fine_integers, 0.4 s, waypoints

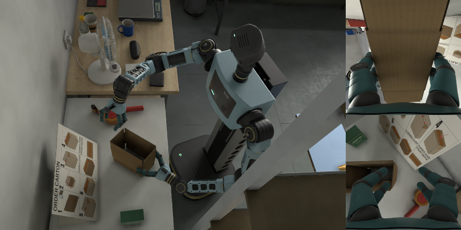R 617 -108 311, 41 22 -89, 57 -82 5, 62, tips 18 -39 131, 19 39 131, -19 39 131, -19 -39 131. L 496 63 118, 52 -85 0, 85 52 0, 112, tips 19 68 131, 19 -65 131, -19 -65 131, -19 67 131. Base. Camera 718 558 1489, -28 -44 -85, -91 39 10
61672,-10810,31131,-28237,-9031,-7169,6160,1847,-3889,13087,1857,3891,13110,-1857,3892,13082,-1857,-3858,13119,49560,6259,11778,7969,14184,-7983,11170,1874,6791,13061,1857,-6519,13127,-1857,-6544,13080,-1857,6747,13054,0,0,0

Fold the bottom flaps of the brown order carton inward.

61674,-10831,31124,-28236,-9030,-7170,6174,1848,-3903,13087,1857,3863,13148,-1857,3863,13121,-1857,-3882,13121,49936,6036,11770,8809,13834,-8858,11170,1874,6991,12961,1857,-6931,12928,-1857,-6944,12980,-1857,6947,12954,-17,-9,-2
